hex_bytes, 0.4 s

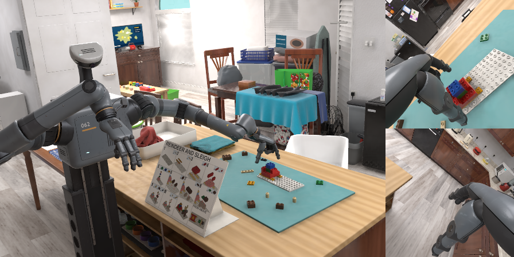R -244 453 1172, 0 100 0, 63 0 -78, 96, tips 17 -13 122, 29 106 123, 6 107 125, -18 107 121. L 304 745 1807, 0 100 0, -92 0 -39, 67, tips 17 10 123, 29 -103 124, 6 -44 79, -13 -41 66. Base. Camera 862, -2 30 95, 100 8 0

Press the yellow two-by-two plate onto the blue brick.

8008008008008008000008008008008008008008008008008008008007F88187E680080081C5677FD7BF8087F488480E8007F77CD800800800800800800
